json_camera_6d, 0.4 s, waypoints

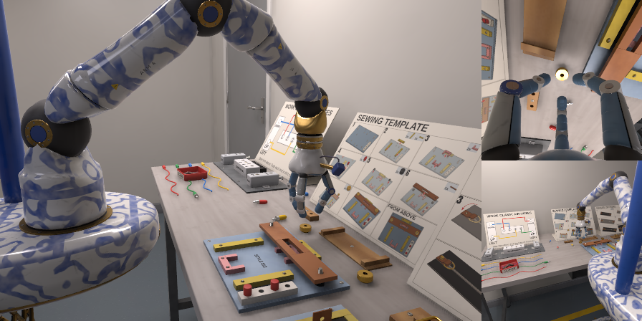R 157 114 838, 0 98 22, -100 1 -6, 42, tips 0 -29 147, 25 14 146, -26 15 147. Base. Camera 360, 0 -97 -22
{"arm": {"position": [0.157, 0.114, 0.838], "rotation": [0.062, 0.222, -0.973, -0.998, 0.010, -0.062], "gripper": 0.042, "thumb": [0.000, -0.029, 0.147], "index": [0.025, 0.014, 0.146], "middle": [-0.026, 0.015, 0.147]}, "base": [0.000, 0.000, 0.000]}

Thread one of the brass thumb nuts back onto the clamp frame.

{"arm": {"position": [0.157, 0.125, 0.840], "rotation": [0.062, 0.222, -0.973, -0.998, 0.010, -0.062], "gripper": 0.042, "thumb": [0.000, -0.029, 0.147], "index": [0.025, 0.014, 0.146], "middle": [-0.025, 0.015, 0.147]}, "base": [0.000, 0.000, 0.000]}
